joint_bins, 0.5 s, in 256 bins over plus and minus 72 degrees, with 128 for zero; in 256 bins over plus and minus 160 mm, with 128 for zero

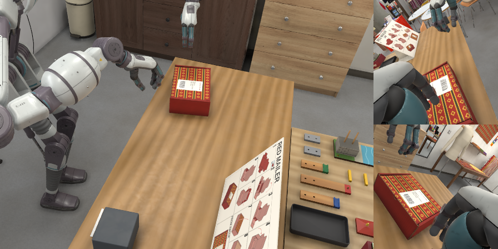R joints 27 60 -27 138 35 -62 33, 522 -196 193, 16 8 -98, 89 42 18, 24, tips 22 36 153, 30 80 155, 6 80 154. L joints 116 49 -118 99 -54 42 122, 667 153 211, 1 0 -100, -7 100 0, 56, tips 21 -20 153, 29 -96 155, 5 -97 154. Torso joints 524. Base. Camera 629 -1381 1050, 4 75 -66, 100 2 8

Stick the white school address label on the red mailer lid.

128 128 128 128 128 128 128 52 128 128 128 128 128 128 128 128 128 128 133 129 128 129 131 125 121 128 128 128 128 128 128 128 128 128 128 128 128 128
